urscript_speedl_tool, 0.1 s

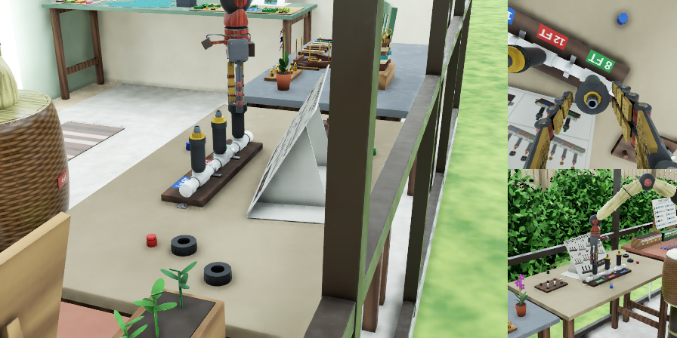R -48 473 1623, 0 100 0, -14 0 99, 63. Base. Camera 633, 0 38 92, 100 1 0

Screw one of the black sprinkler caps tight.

speedl(in_tool([0.004, -0.003, 0.000, 0.00, 0.00, -2.18]), a=5)
rq_move(133)
set_base([0.000, 0.000, 0.00])
